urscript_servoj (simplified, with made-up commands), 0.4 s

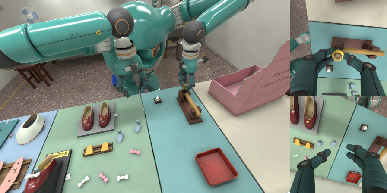R joints 126 91 -71 136 112 -92 -16, 370 -223 185, -1 -1 -100, 0 100 -1, 39, tips 0 -29 146, 12 28 147, -12 28 147. L joints 138 49 -95 118 -77 73 73, 409 22 106, 1 0 -100, 93 -36 0, 19, tips 0 18 145, 12 -18 146, -12 -17 146. Torso joints 308. Base. Camera 727 -362 507, -65 33 -69, 54 84 -10
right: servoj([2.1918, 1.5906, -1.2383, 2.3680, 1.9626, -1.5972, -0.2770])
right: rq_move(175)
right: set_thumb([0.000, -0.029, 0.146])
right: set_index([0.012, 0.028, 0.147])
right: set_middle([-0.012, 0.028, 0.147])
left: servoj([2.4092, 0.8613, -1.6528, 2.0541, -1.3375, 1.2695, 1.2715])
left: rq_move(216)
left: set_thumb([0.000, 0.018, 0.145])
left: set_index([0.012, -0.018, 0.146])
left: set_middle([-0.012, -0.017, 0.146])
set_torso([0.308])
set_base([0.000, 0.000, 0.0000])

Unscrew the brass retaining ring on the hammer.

right: servoj([2.1932, 1.5906, -1.2374, 2.3682, 1.9640, -1.5983, -0.2765])
right: set_index([0.012, 0.029, 0.147])
right: set_middle([-0.012, 0.029, 0.147])
left: servoj([2.4842, 0.8600, -1.7378, 2.0576, -1.2964, 1.2038, 2.1733])
left: rq_move(247)
left: set_thumb([0.000, -0.006, 0.133])
left: set_index([0.012, 0.001, 0.138])
left: set_middle([-0.012, 0.002, 0.138])
